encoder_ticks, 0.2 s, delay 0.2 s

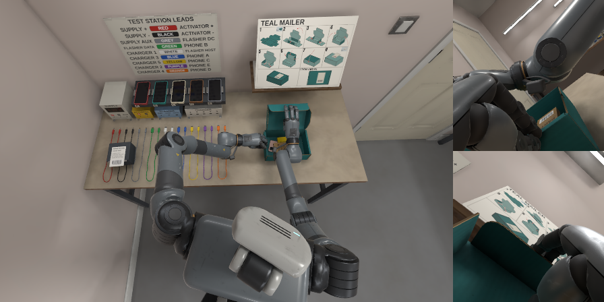R joints 22 0 -16 58 17 31 -11, 741 -86 992, 93 23 -29, 28 8 96, 73, tips 17 2 124, 28 92 125, 6 91 125, -16 90 121. L joints 68 40 -116 78 62 41 14, 578 -7 902, 20 -62 -76, -21 73 -65, 0, tips 16 -40 123, 24 -50 125, 6 -49 124, -13 -47 121. Torso joints 769. Base. Camera 67 38 1940, 39 13 -91, 23 -97 -3
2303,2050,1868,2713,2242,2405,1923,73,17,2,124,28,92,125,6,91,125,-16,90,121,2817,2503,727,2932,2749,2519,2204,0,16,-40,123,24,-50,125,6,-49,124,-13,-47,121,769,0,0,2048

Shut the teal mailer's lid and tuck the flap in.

2314,2053,1864,2693,2246,2418,1927,74,17,1,124,27,93,124,6,93,124,-16,93,121,2817,2497,725,2925,2749,2518,2207,0,16,-42,122,24,-47,124,6,-49,124,-13,-47,121,769,0,0,2048
